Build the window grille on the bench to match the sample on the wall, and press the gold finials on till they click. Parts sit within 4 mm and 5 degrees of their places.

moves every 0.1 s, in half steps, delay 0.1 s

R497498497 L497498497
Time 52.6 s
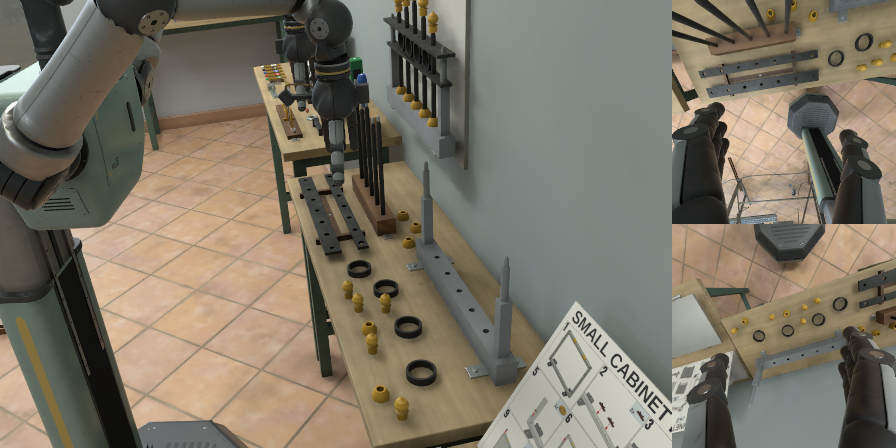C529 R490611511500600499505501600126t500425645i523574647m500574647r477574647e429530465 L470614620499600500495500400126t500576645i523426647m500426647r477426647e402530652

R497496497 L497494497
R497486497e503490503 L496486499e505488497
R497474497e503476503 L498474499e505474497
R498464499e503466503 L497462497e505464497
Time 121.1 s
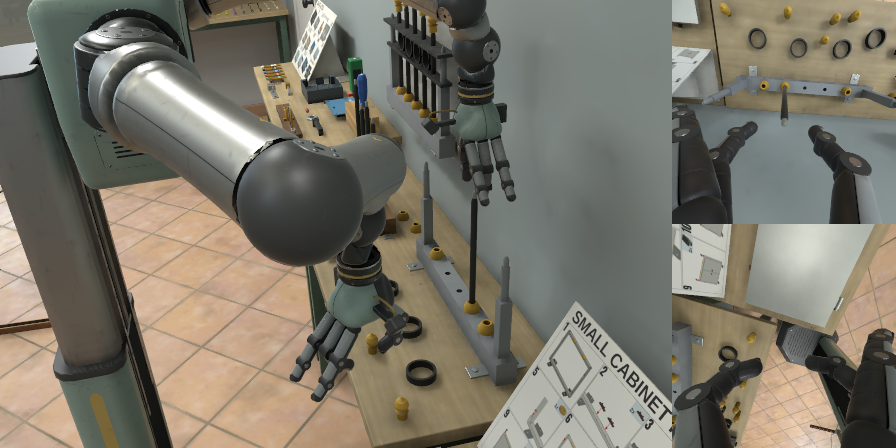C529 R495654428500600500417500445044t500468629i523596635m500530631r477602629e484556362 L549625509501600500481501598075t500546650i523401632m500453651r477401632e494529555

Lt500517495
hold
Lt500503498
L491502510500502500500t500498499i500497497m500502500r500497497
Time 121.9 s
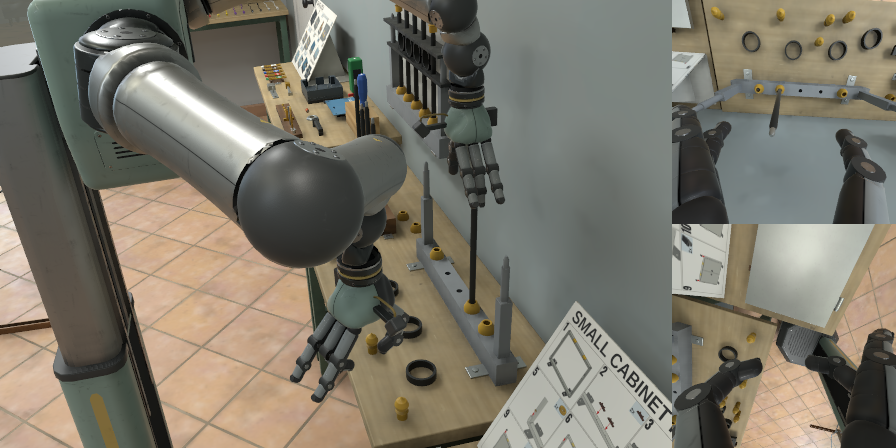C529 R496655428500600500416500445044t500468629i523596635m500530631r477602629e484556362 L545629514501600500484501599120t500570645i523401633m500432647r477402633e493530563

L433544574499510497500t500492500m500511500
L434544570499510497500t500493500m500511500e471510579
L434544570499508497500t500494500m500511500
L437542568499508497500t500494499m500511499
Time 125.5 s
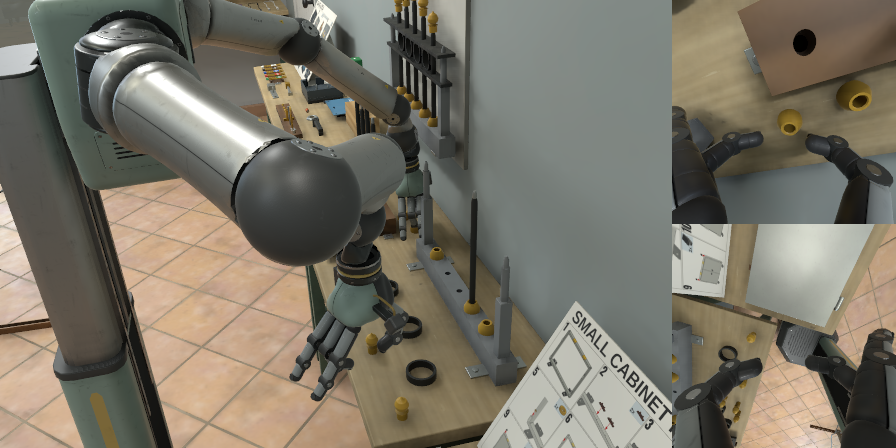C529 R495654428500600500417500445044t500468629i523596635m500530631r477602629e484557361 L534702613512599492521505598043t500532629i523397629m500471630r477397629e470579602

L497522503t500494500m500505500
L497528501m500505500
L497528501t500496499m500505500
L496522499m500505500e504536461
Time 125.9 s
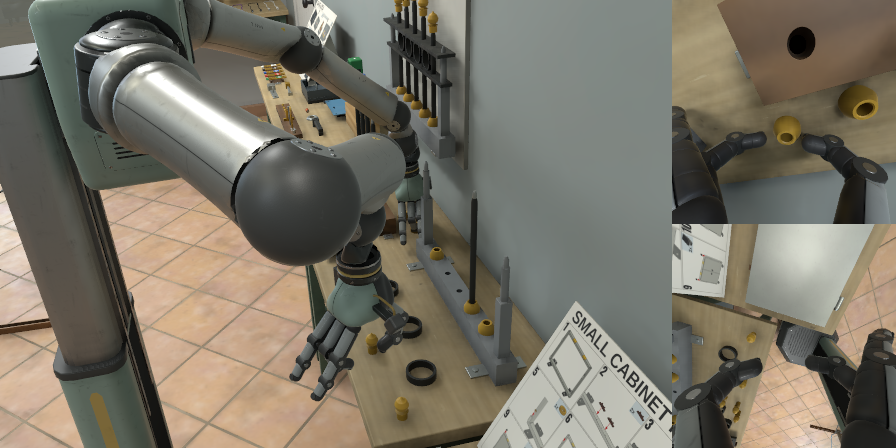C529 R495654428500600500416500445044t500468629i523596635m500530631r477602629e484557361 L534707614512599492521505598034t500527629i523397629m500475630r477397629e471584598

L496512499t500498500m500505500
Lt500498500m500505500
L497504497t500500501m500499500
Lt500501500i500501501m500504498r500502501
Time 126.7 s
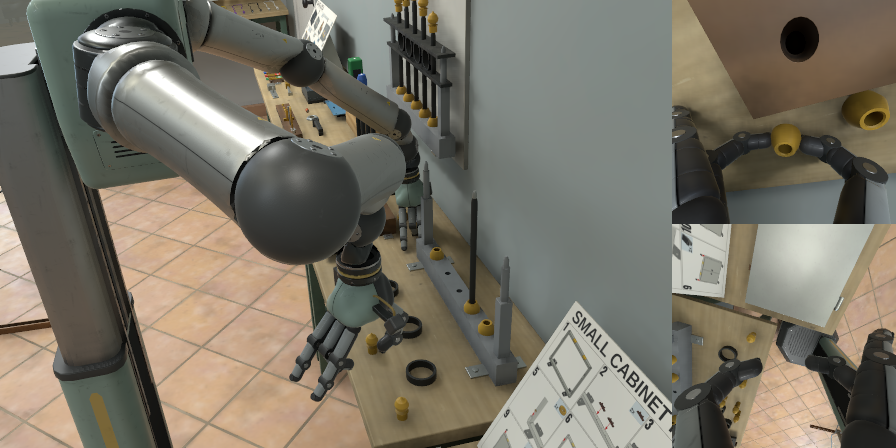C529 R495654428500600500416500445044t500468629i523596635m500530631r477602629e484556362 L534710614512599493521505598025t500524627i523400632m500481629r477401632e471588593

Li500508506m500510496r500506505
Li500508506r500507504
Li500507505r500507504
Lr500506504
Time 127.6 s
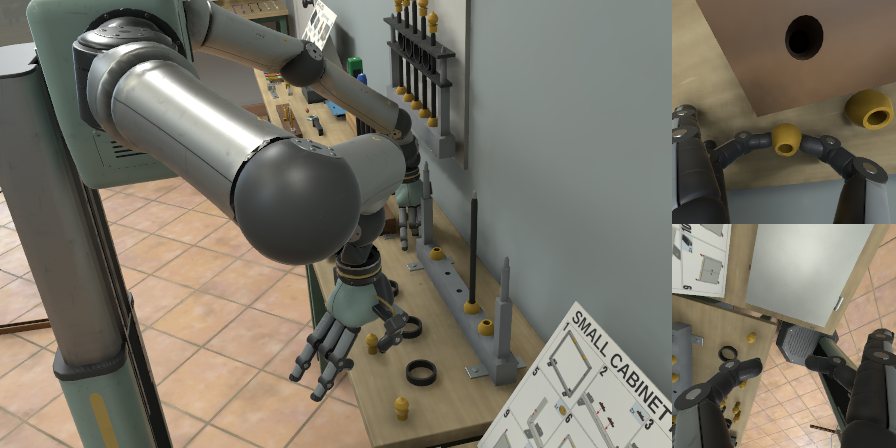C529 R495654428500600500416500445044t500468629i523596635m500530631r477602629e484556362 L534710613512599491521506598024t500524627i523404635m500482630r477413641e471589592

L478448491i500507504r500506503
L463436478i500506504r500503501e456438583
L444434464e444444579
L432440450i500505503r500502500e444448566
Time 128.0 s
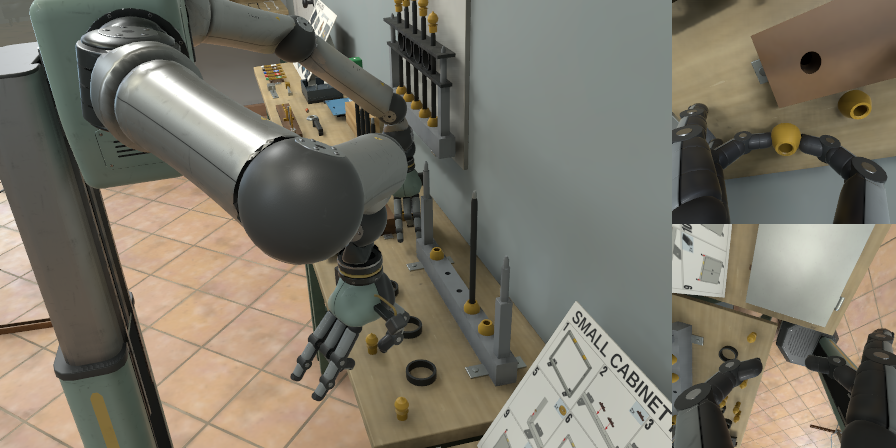C529 R496654428500600500417500445044t500468629i523596635m500530631r477602629e484556361 L528698610513599493521505598024t500524628i523413641m500482630r477421645e461573612

L441460427498506499500i500502501
L460478406497512501500
L474490394499516502500i500501500
L482496390500518500500
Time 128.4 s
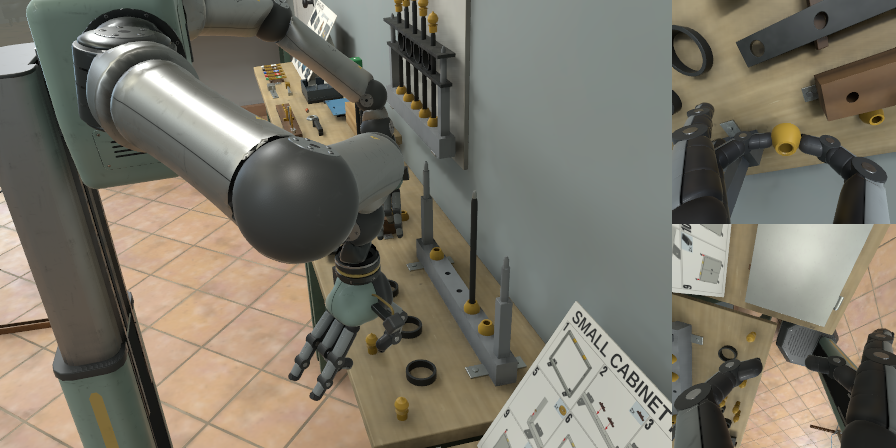C529 R495654428500600500416500445044t500468629i523596635m500530631r477602629e484556361 L518691596513599492525505597024t500523628i523416643m500482630r477423645e456569618

L480498389500516500500e528508477
L479498393499516502500i500503501e534504473
L483496392497518501500e540510464
L489496392500518500500i500504501e542514459
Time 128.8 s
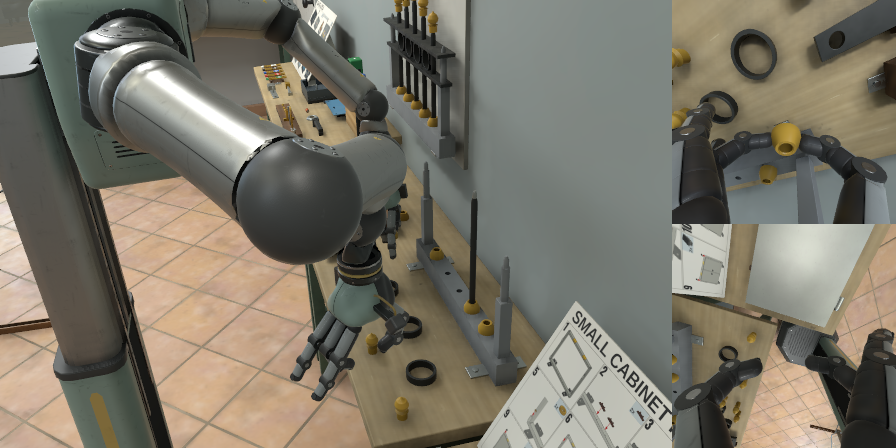C529 R496654428500600500417500445044t500468629i523596635m500530631r477602629e484556362 L514691572511599490537505593024t500523628i523418643m500482630r477423645e461570614

L513496397500516500500e553514445
L541498408500516500500
L571496428500514500500
L587496449500510500500
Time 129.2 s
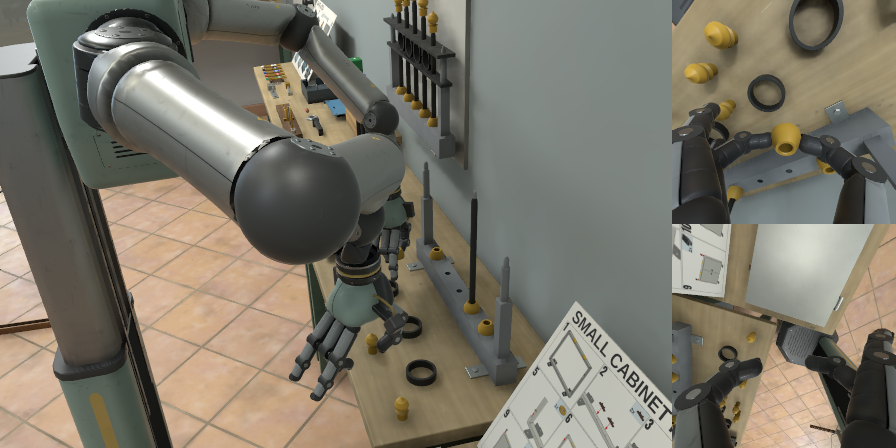C529 R495654428500600500416500445044t500468629i523596635m500530631r477602629e484556362 L518690550510599489549505587024t500523628i523422645m500482630r477423645e472573602

L600496462498508499500
L600496468498508499500
L581496475500506500500
L555496484501504498500
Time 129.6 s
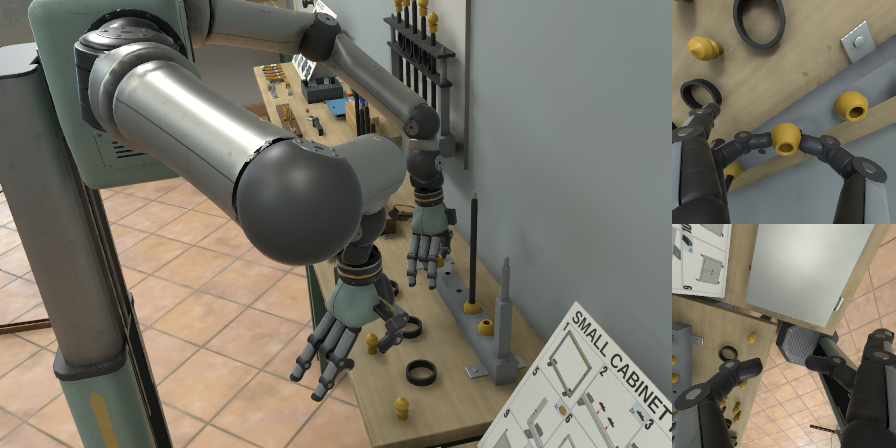C529 R496654428500600500417500445044t500468629i523596635m500530631r477602629e484556362 L539690541508599488555506583024t500523628i523422645m500482630r477423645e483575585

L528496492
L506496500
hold
hold
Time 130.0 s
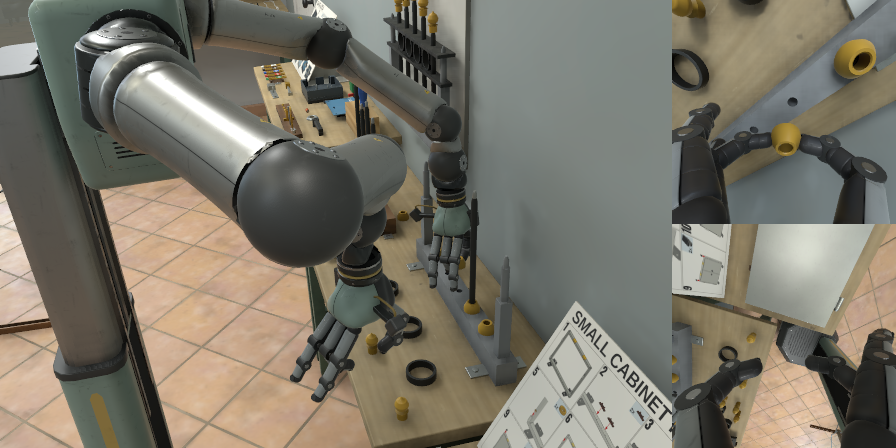C529 R496654428500600500416500445044t500468629i523596635m500530631r477602629e484556361 L547690538508599488556505582024t500523628i523422645m500482630r477423645e487575576

hold
hold
L497500501
hold
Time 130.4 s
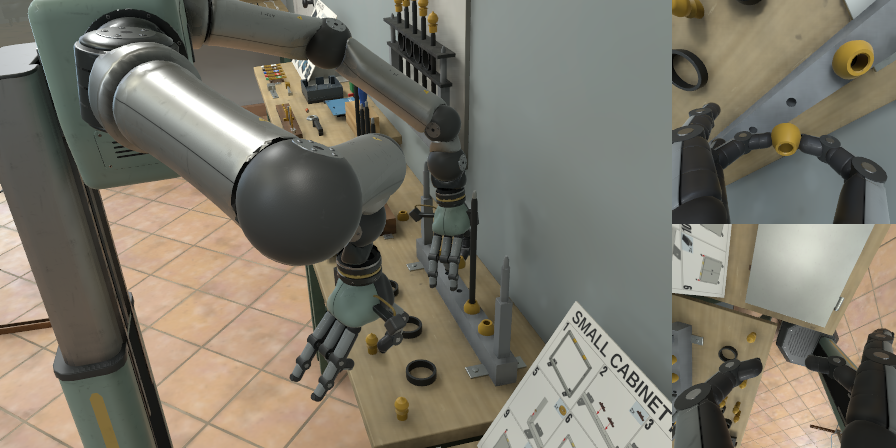C529 R496654428500600500416500445044t500468629i523596635m500530631r477602629e484556361 L548690538509599488556505582024t500523628i523422645m500482630r477423645e487575577

hold
L497498503
hold
hold
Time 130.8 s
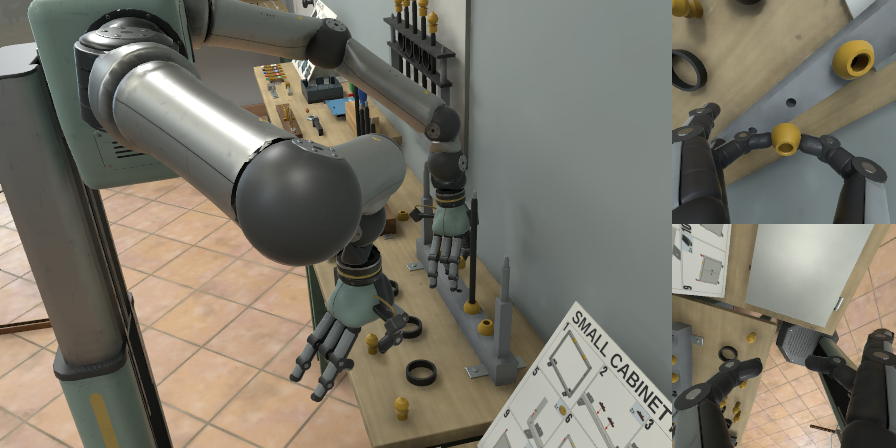C529 R495654428500600500416500445044t500468629i523596635m500530631r477602629e484556361 L548690538509599488556505582024t500523628i523422645m500482630r477423645e487576577

L483508514
L471518525
L474522523
L483520516
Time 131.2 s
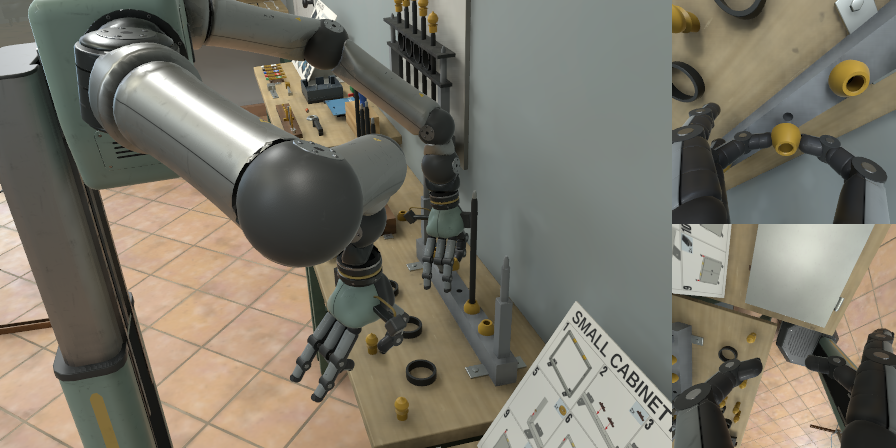C529 R496654428500600500416500445044t500468629i523596635m500530631r477602629e484556361 L544693542509599488556505583024t500523628i523422645m500482630r477423645e485576580

L491516508
L497512503
L498508499
L496504499
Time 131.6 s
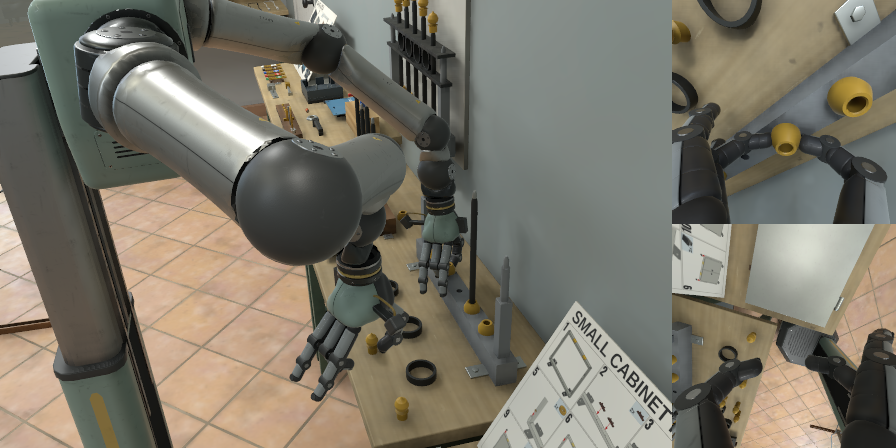C529 R496654428500600500416500445044t500468629i523596635m500530631r477602629e484556361 L543697543509599488556505582024t500523628i523422645m500482630r477423645e484579580

L496500501
hold
Lt500493497i500500501m500510497
hold
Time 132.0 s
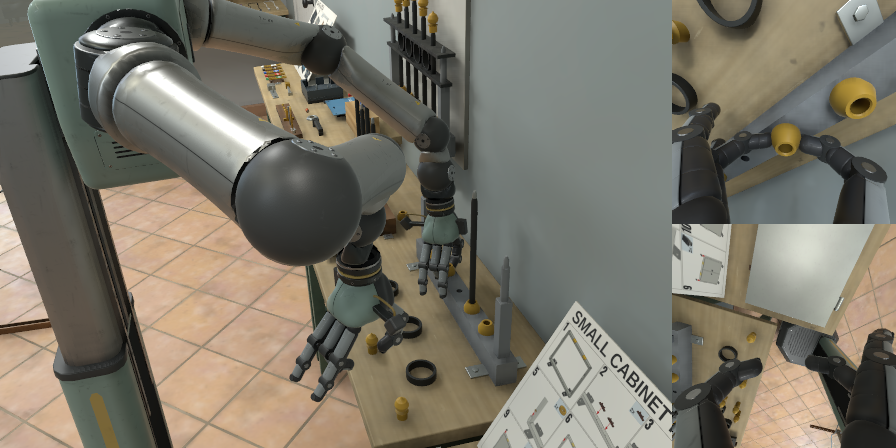C529 R495654428500600500416500445044t500468629i523596635m500530631r477602629e484556361 L543697543509599488556505582024t500523628i523422645m500482630r477423645e484579580

L497500501t500495498m500508498
Lt500498500i500501500m500503499
Lt500501500m500500499
Li500500499
Lt500502500m500500499
Lm500500499
L497498501t500504500i500496498m500497499r500497499
Lt500508501i500490495m500491500r500490495
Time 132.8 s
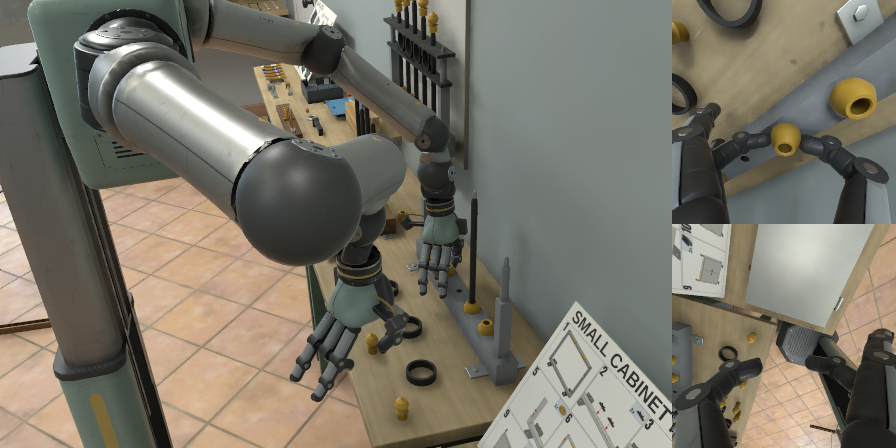C529 R495654428500600500416500445044t500468629i523596635m500530631r477602629e484556361 L543697543509599488556505582027t500525628i523423645m500480630r477423645e484579580

Lt500511502i500484492m500490500r500486493
Lt500510503i500482489m500493501r500483490
Lt500509503i500486491r500488492
Li500491493r500489492
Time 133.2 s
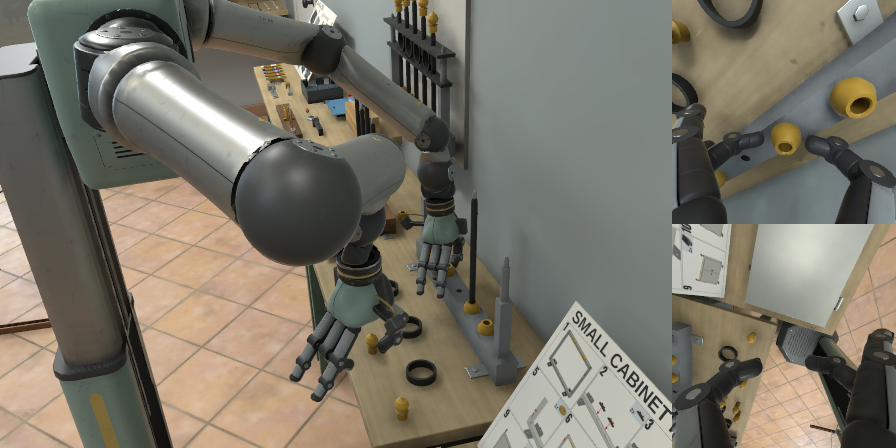C529 R495654428500600500417500445044t500468629i523596635m500530631r477602629e484556361 L543697543509599488556505582043t500532628i523408637m500471630r477410638e484579580

Lt500505502i500494495r500492494
hold
Lt500502501i500496496
hold
L497500503
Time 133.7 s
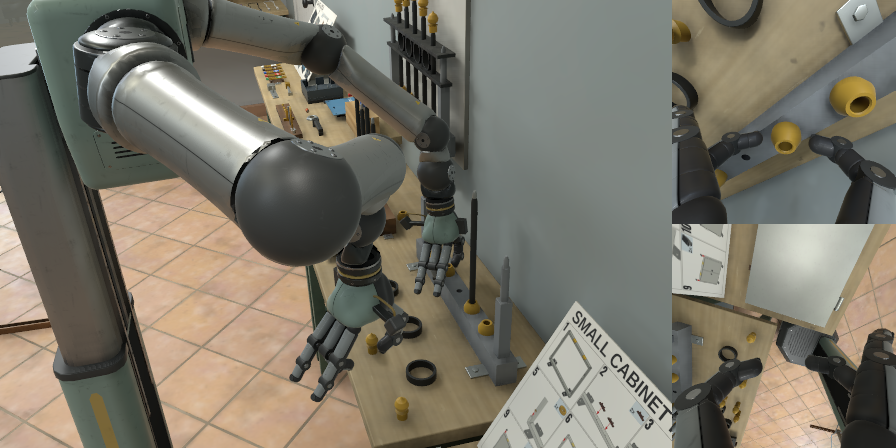C529 R495654428500600500416500445044t500468629i523596635m500530631r477602629e484556362 L543697542509599488556505583047t500535629i523400632m500470631r477398629e484579580

L497486503t500501502e506486500
L497468503t500500502
L500446500t500497500
L496436501t500495499
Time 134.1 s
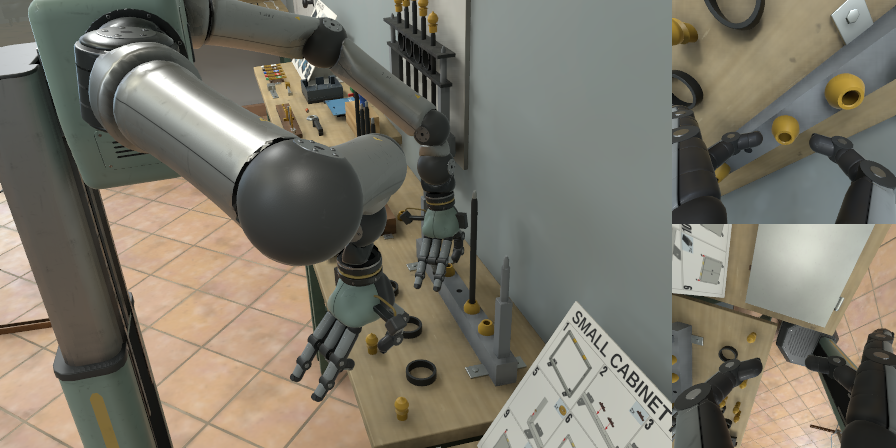C529 R496654428500600500417500445044t500468629i523596635m500530631r477602629e484556362 L543692543509599488556505582048t500536630i523400632m500470631r477398629e484576581

L497440501
L497454501
L498474499
hold
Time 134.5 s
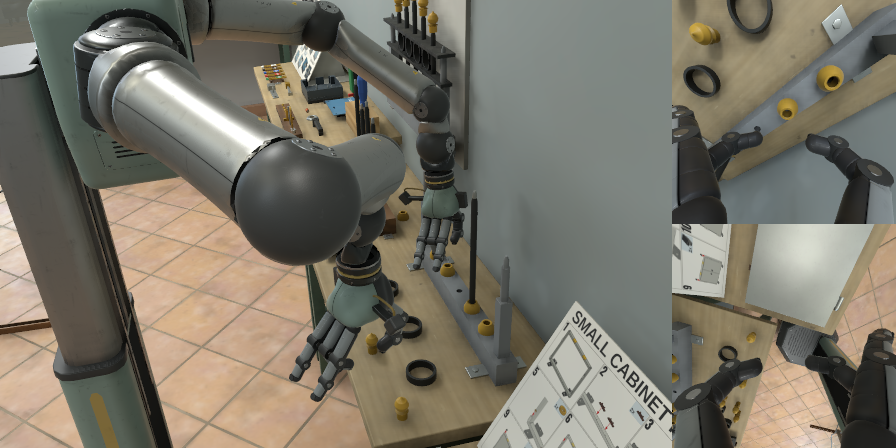C529 R495654428500600500416500445044t500468629i523596635m500530631r477602629e484556361 L543681543509599488556505583044t500532629i523400632m500470631r477398629e484569587

hold
hold
hold
Lt500505505m500495505
Lt500518515m500481514
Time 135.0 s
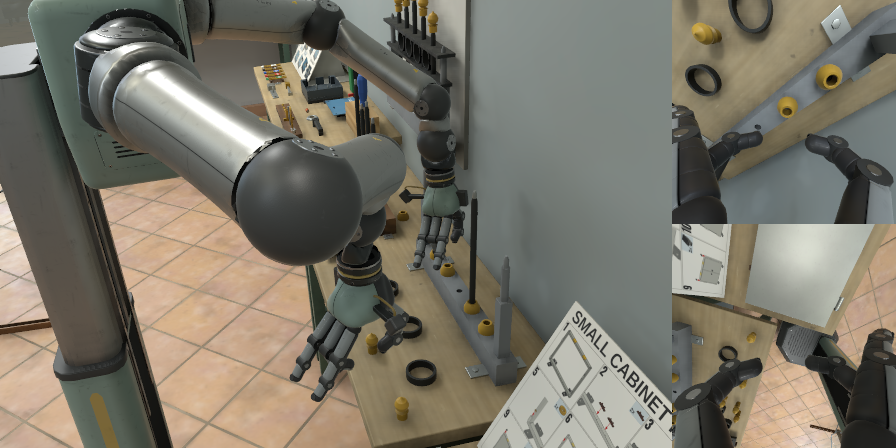C529 R496654428500600500417500445044t500468629i523596635m500530631r477602629e484556361 L543680543509599488556505583043t500531629i523400632m500470631r477398629e484568587

Lt500529517m500466516
Lt500535512m500463510
hold
Lt500519498m500488499
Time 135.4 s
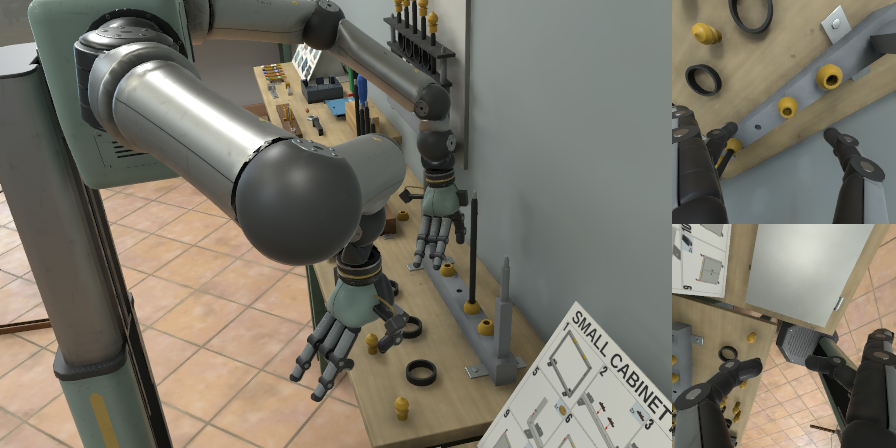C529 R496654428500600500416500445044t500468629i523596635m500530631r477602629e484556361 L543681543509599488556505583111t500562647i523400632m500433647r477398629e484568587

Lt500509498
hold
L495496503t500499499i500497497m500502500
L482488509500502500500t500495500m500506500
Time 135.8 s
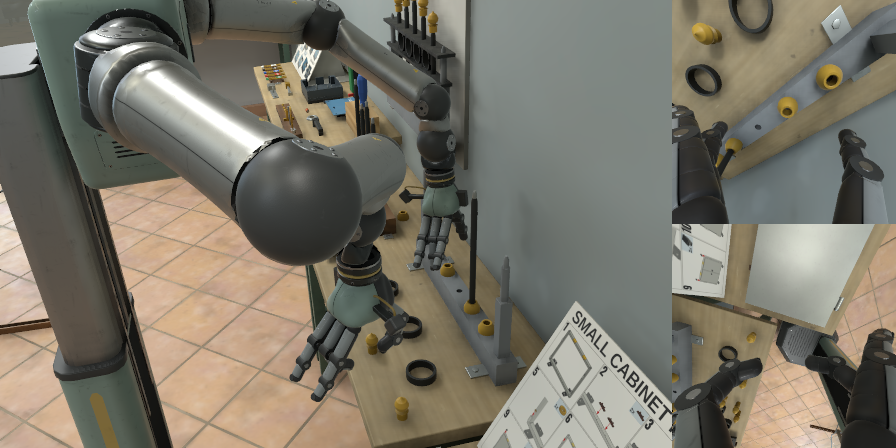C529 R495654428500600500416500445044t500468629i523596635m500530631r477602629e484556361 L543680543509599488556505582126t500575645i523400632m500427646r477398629e484568587

L467478517502502501500t500491500m500509500
L456470522502502501500t500490500i500497497m500510500
L451468523t500490500m500510500
L446466525500502500500t500492500m500511500
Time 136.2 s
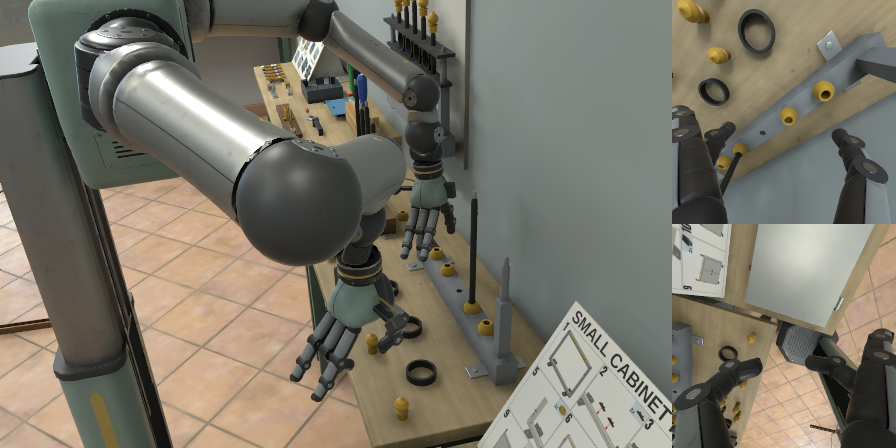C529 R496654428500600500417500445044t500468629i523596635m500530631r477602629e484556361 L535676546508599489557504582110t500565645i523401632m500437647r477398629e481565593

L446464527501504503500t500494500m500511500
L443462528t500494499m500512500
L444462527501502503500t500494499m500512500e471472539
L445462529502504501500t500493499m500512500e469470539
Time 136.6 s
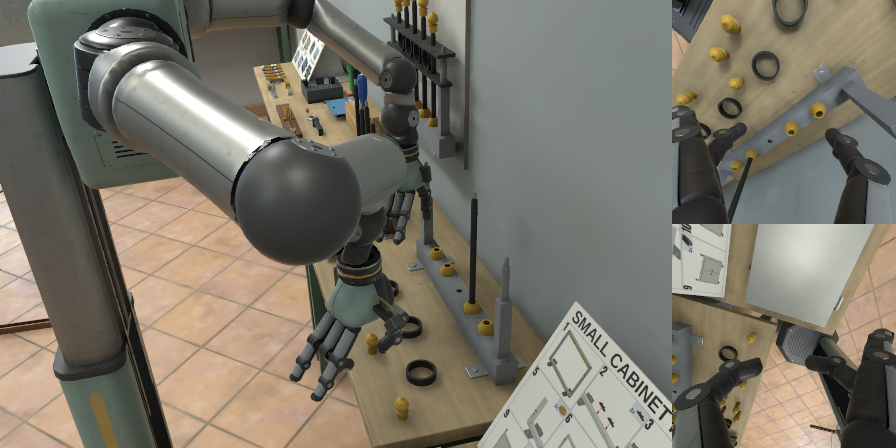C529 R496654428500600500416500445044t500468629i523596635m500530631r477602629e484556361 L524668552507599489559504581089t500557645i523401632m500450647r477398629e474560604

L445462529t500492500m500512500
L448462534501504503500t500491500m500512500
L455462538t500491500m500512500
L459462544501504503500t500491500m500512500
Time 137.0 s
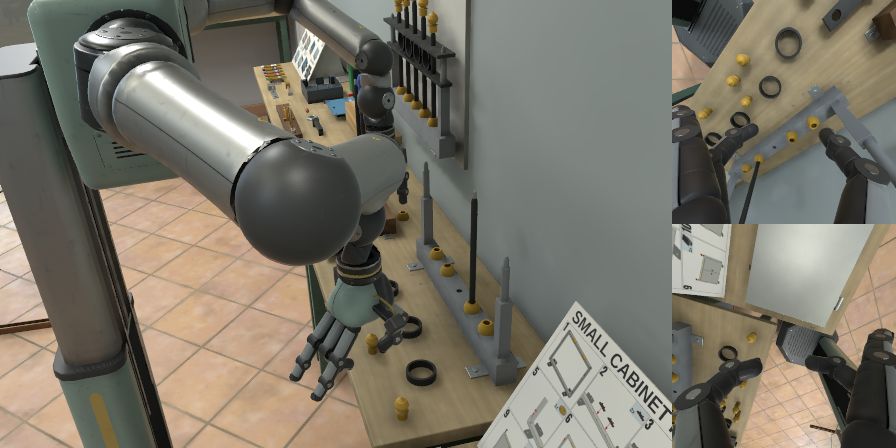C529 R495654428500600500417500445044t500468629i523596635m500530631r477602629e484556361 L512660558507599490561504579067t500549645i523401632m500464647r477398629e465554613

L468462551503504503500t500491500m500512500
L480464557504504501500t500491500m500505500
L489468562502506501500t500490500m500505500
L495468563501506503500t500489500m500503500e466478521
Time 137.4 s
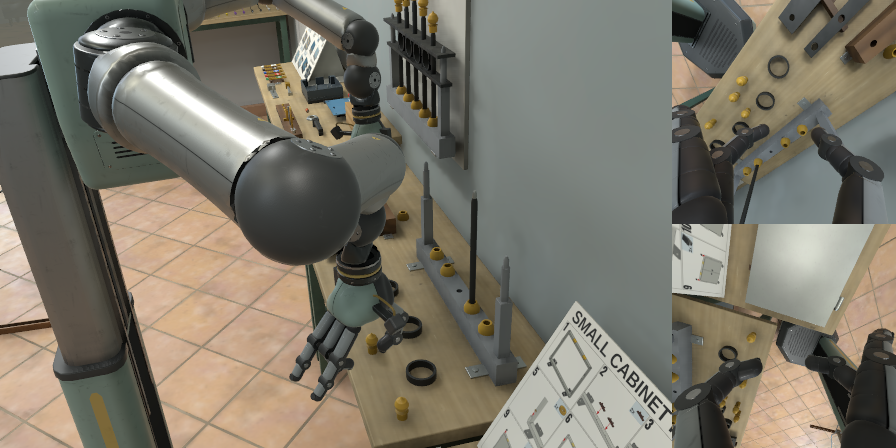C529 R495654428500600500416500445044t500468629i523596635m500530631r477602629e484556361 L507652570506600492564503577046t500540645i523401632m500475647r477398629e455549621

L499468565503504503500t500488500e474474515
L503470566504504501500t500488500
L503472566504504501500t500496499i500497497m500507498
L503472564504504501500t500488496i500499499m500521492r500502502
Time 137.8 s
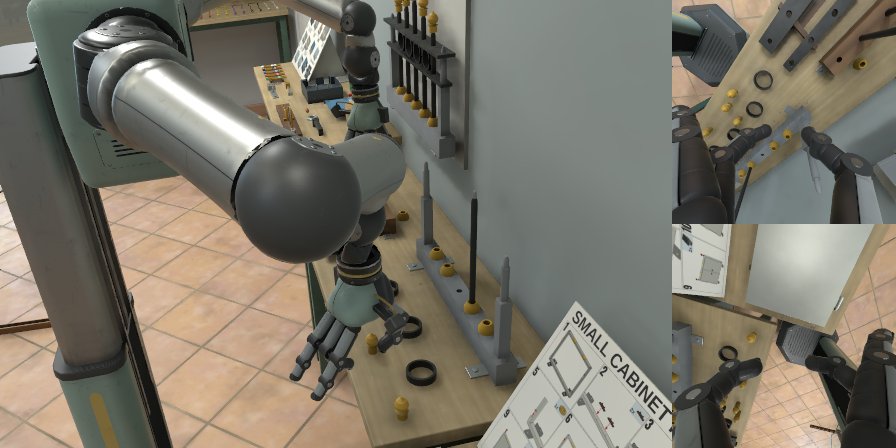C529 R495654428500600500416500445044t500468629i523596635m500530631r477602629e484556362 L507645584504600493566502575031t500528645i523401632m500478647r477398629e447544625

L503470564504506501500t500498500i500496497m500499500r500500499
L503470564t500496500m500501500r500500499
L503470566502504501500t500501502m500488504r500498498
L503470566503506503500t500500501r500496496
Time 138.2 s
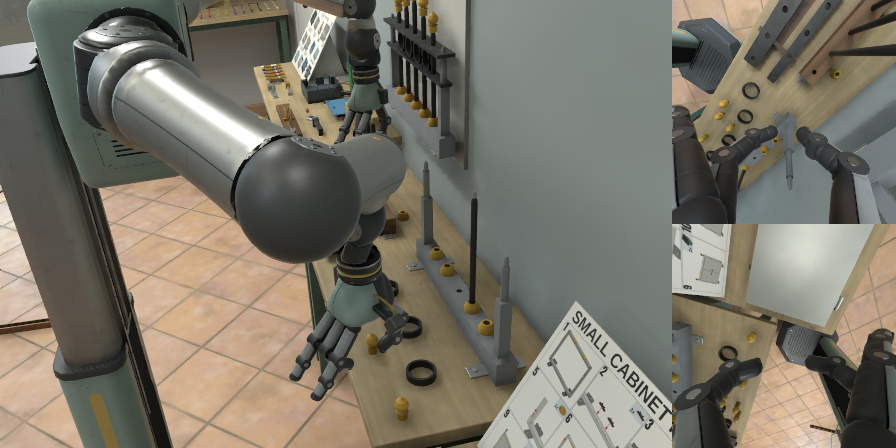C529 R495654428500600500416500445044t500468629i523596635m500530631r477602629e484556362 L508639599503600495569502572021t500523644i523399630m500485645r477401632e442542628

L503472566503506503500r500496496
L503476566504504501500r500496496
L505478566504504501500e498486499
L504482568504506501500
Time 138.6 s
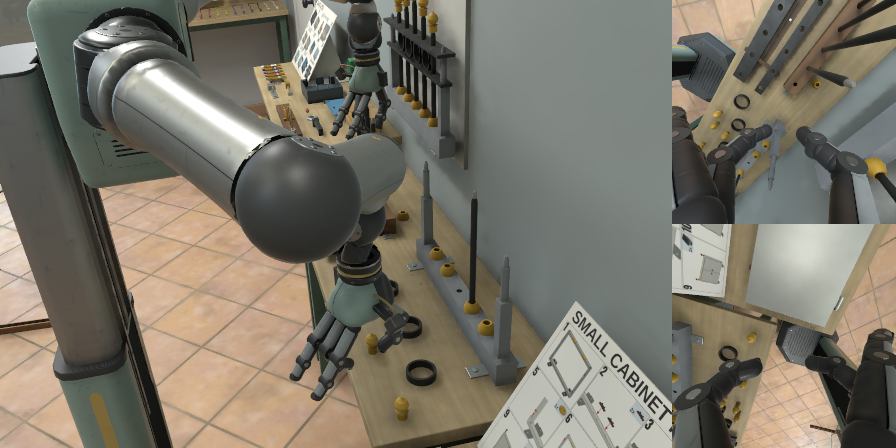C529 R495654428500600500416500445044t500468629i523596635m500530631r477602629e484556362 L509634614501600497572501570027t500523645i523397629m500479647r477400632e439540629

L504486568504506501500
L502490561504504501500
L502494553504504501500
L501496544
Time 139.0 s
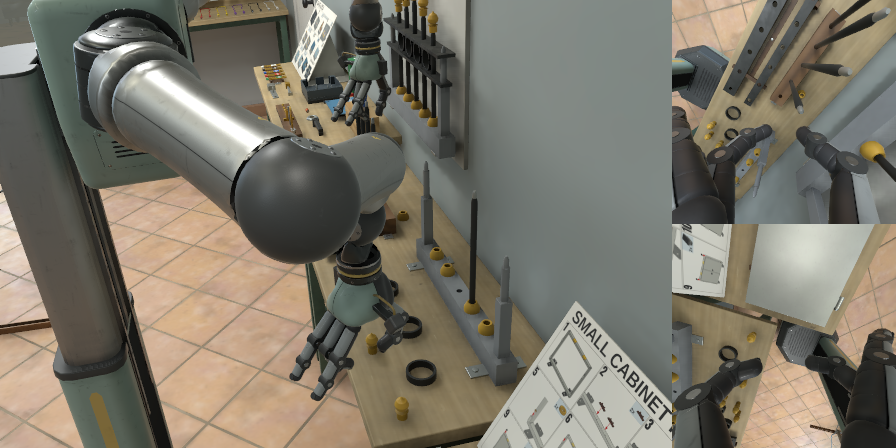C529 R495654428500600500417500445044t500468629i523596635m500530631r477602629e484556361 L510631628500600499575501567027t500523645i523397629m500479647r477400632e439539628

L501496532502502501500
L499496516
hold
hold
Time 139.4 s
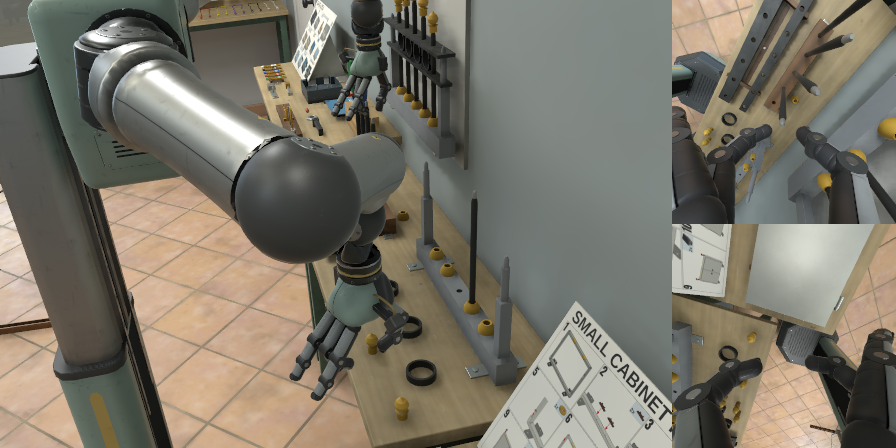C529 R495654428500600500416500445044t500468629i523596635m500530631r477602629e484556362 L510631634499600500576501565027t500523645i523397629m500479647r477400632e440539628

hold
hold
hold
L499498497
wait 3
L495506496
L495522494
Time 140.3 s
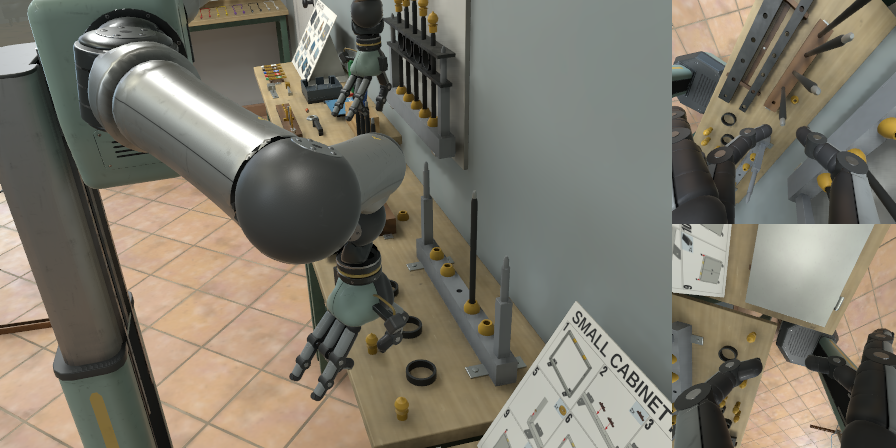C529 R495654428500600500416500445044t500468629i523596635m500530631r477602629e484556362 L510631634500600500576500566027t500523645i523397629m500479647r477400632e440539628

L497548495
L497572497
L498588499e520530496
L498590499e525530493
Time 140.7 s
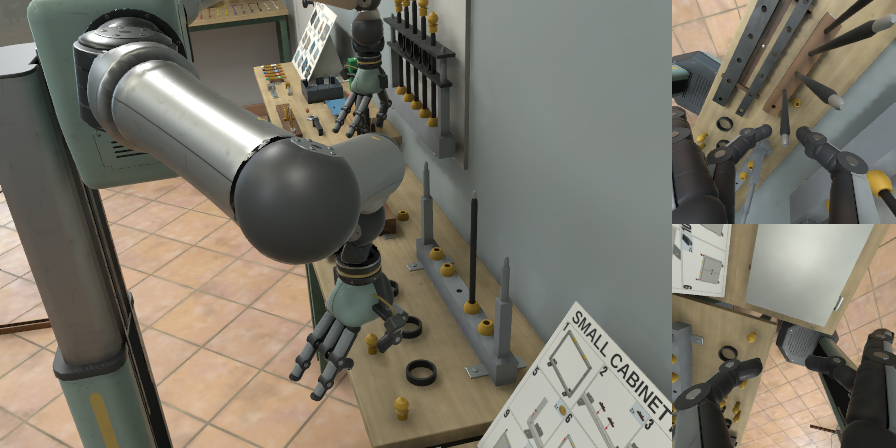C529 R495654428500600500416500445044t500468629i523596635m500530631r477602629e484556362 L510644633499600500575501566027t500523645i523397629m500478647r477400632e441543628

L496572499
L496548499
L499524497
L497512497
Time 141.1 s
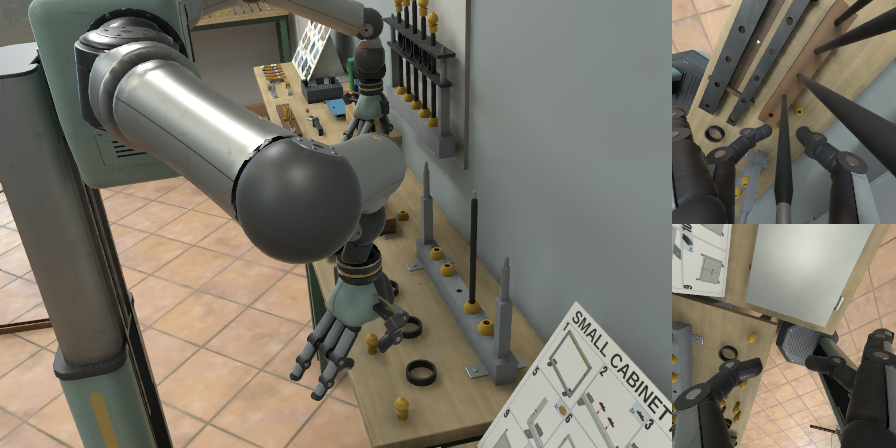C529 R496654428500600500417500445044t500468629i523596635m500530631r477602629e484556362 L510658634499600500576501566027t500523645i523397629m500478647r477400632e445549626

hold
hold
L498500499t500498500m500502500r500497497
L498502499t500495500m500505500
L498502499t500495500
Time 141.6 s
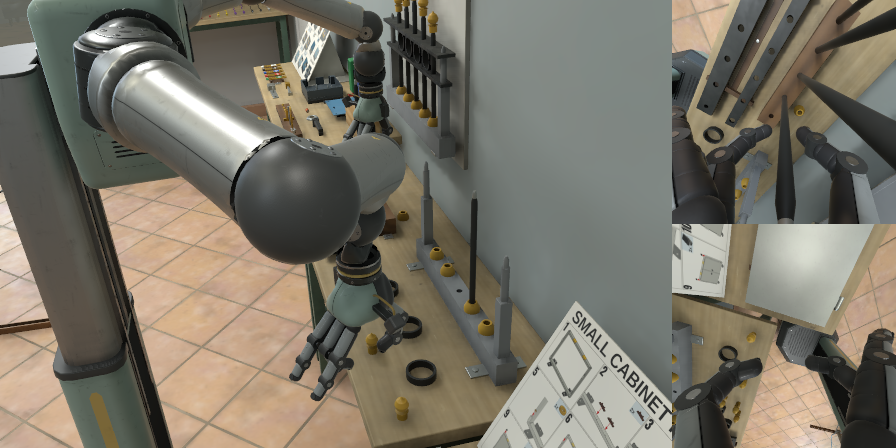C529 R495654428500600500416500445044t500468629i523596635m500530631r477602629e484556362 L510659633500600500576500566027t500523645i523397629m500479647r477400632e446549626

Lt500495500m500505500r500497497
Lt500495500m500505500
Lt500495500m500505500
Lt500495500m500505500
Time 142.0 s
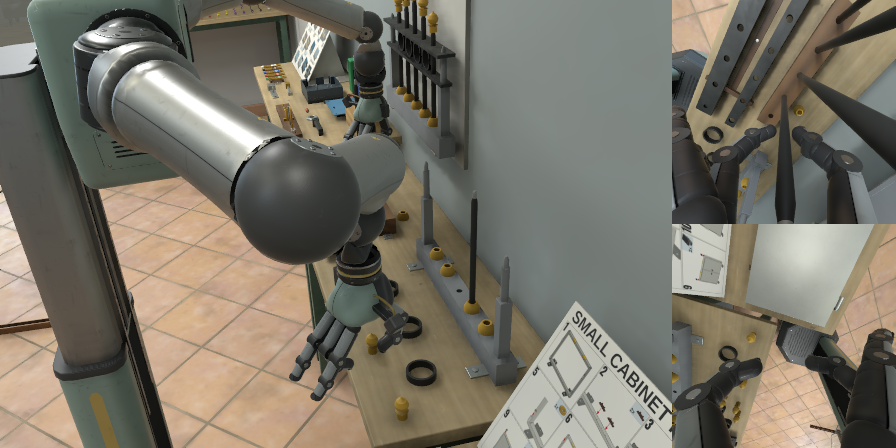C529 R495654428500600500416500445044t500468629i523596635m500530631r477602629e484556362 L510659633500600500576500566015t500518645i523397629m500484647r477401632e446550626

Lt500495500m500505500
Lt500500499m500505500
Lt500494498i500501501m500510496r500497497
Lt500482491i500504504m500527485r500499499
Lt500471484i500506505m500539472r500502502
